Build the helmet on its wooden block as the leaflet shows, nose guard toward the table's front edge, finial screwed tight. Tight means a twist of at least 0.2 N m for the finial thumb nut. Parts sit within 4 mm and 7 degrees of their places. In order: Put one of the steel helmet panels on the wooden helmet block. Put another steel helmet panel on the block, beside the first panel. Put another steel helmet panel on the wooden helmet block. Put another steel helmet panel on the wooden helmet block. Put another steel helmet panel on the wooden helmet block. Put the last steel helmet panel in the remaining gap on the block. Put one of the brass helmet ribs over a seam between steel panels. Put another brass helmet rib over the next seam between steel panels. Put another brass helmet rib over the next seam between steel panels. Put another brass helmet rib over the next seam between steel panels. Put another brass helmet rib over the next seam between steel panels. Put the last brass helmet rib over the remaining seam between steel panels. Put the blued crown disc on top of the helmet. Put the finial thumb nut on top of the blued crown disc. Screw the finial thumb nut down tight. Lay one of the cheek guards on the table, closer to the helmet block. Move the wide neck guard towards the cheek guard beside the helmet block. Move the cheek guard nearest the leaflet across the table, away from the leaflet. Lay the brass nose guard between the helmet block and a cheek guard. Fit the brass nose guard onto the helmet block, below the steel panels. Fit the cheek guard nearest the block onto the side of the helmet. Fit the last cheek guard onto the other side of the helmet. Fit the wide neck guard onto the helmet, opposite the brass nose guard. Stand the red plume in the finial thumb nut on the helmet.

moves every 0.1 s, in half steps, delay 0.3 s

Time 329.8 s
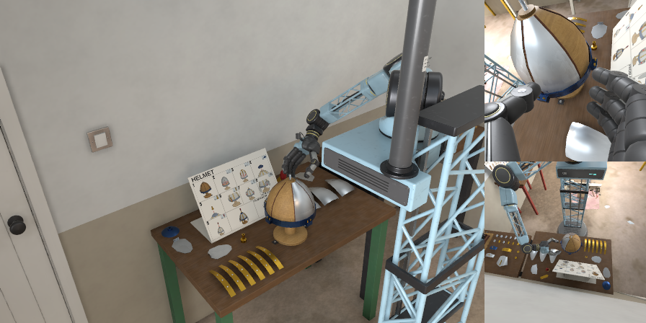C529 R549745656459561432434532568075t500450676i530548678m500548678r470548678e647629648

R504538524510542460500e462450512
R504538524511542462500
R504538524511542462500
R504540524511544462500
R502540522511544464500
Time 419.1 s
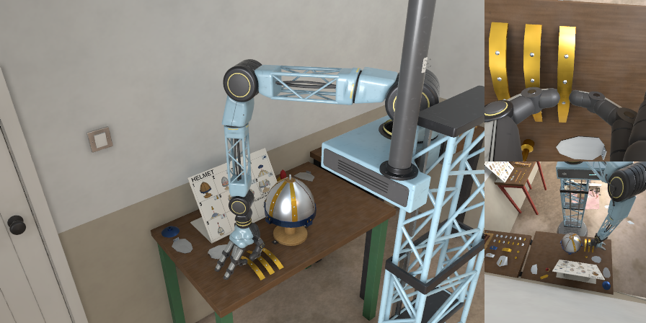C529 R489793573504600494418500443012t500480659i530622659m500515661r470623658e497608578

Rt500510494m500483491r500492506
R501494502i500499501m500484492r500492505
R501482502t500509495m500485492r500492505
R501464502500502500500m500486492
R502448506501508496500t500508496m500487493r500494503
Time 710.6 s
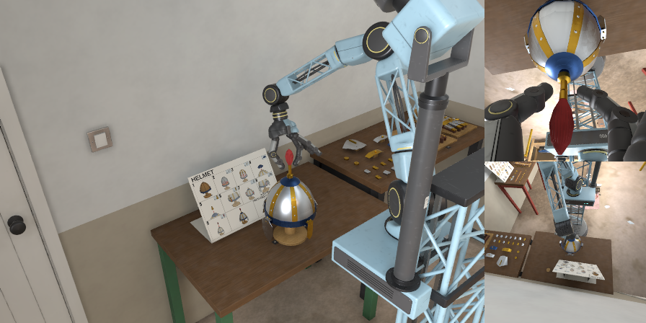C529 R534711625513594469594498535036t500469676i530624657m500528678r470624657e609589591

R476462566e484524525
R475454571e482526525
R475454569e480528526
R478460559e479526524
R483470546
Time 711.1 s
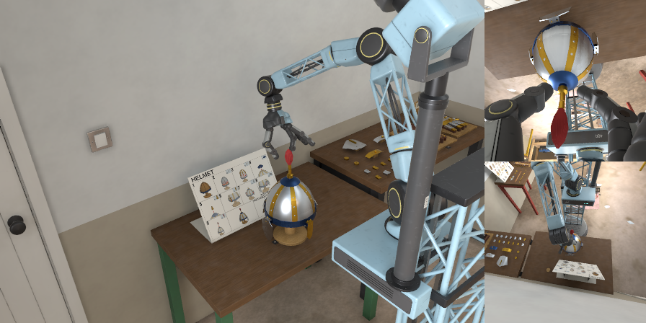C529 R529706639513594469594498534036t500469676i530624657m500528678r470624657e606595598

R489480528
R495490512
R499496502
hold
hold
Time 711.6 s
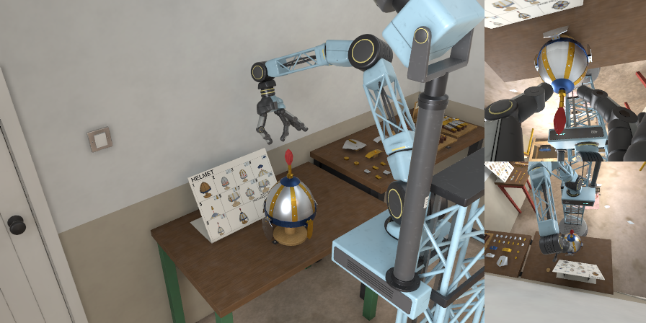C529 R525696653513594469594498534036t500469676i530624657m500528678r470624657e601601603

R500500500
hold
hold
hold
hold
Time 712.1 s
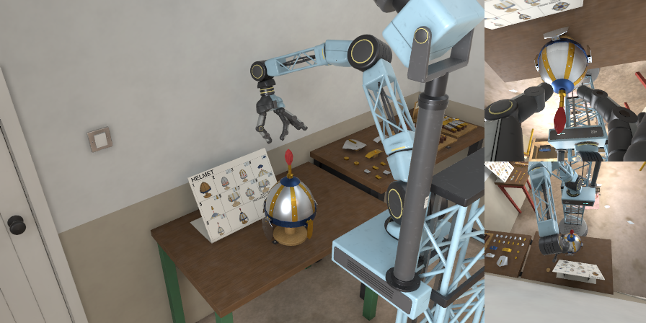C529 R524696653513594469594498534036t500469676i530624657m500528678r470624657e601601603

hold
hold
hold
hold
hold
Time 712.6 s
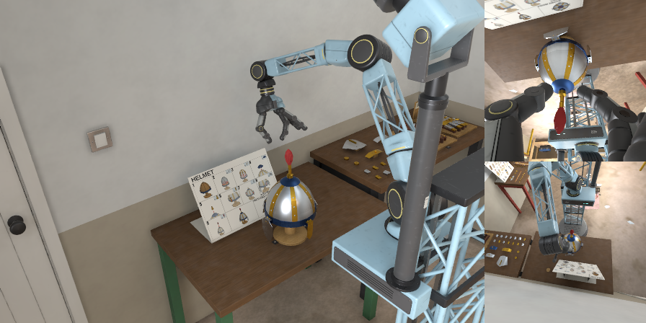C529 R524696653513594469594498534036t500469676i530624657m500528678r470624657e601601603

done
